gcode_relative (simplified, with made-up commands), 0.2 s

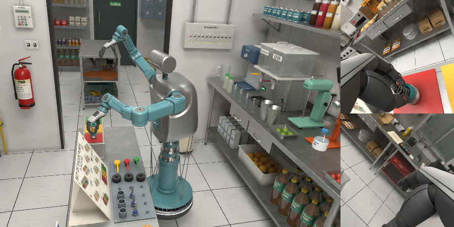R 403 -408 487, 0 0 -100, 100 0 0, 96, tips 15 -12 123, 21 106 124, 4 106 125. L 589 145 160, 2 1 -100, -91 -41 -2, 14, tips 16 -32 124, 24 -62 125, 6 -60 125. Base. Camera 731 1739 1039, -34 -84 -42, -94 34 8

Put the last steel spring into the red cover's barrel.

T2 G91 G1 X0.0 Y0.0 Z1.2 A0.0 B0.0 C0.0 S16.1
T2 M100 (thumb) -0.1 1.2 0.1
T2 M100 (index) 0.2 -1.6 -0.2
T2 M100 (middle) 0.1 -1.6 0.2
